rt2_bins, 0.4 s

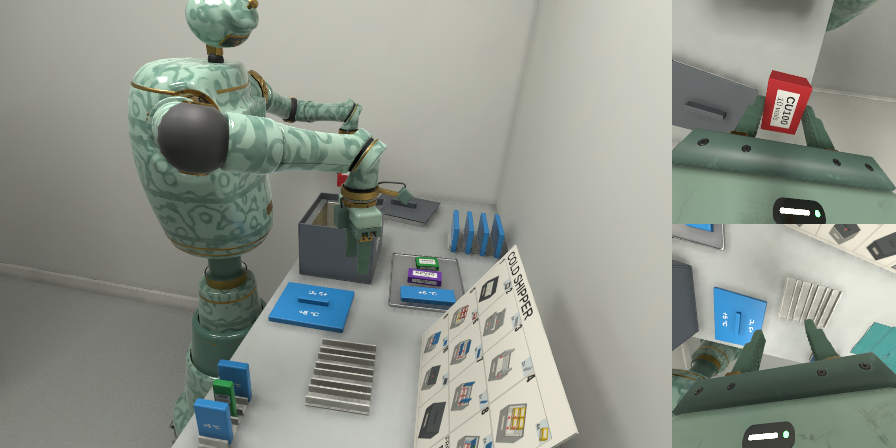R 397 -331 1092, 0 0 -100, 36 -93 0, 56. L 344 358 1039, 0 1 -100, -97 26 0, 51. Base. Camera 401 -1016 1498, -6 90 -44, 100 8 2

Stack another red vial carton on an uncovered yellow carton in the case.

0 128 128 128 128 128 128 125 124 65 163 129 129 134 140 128 128 128
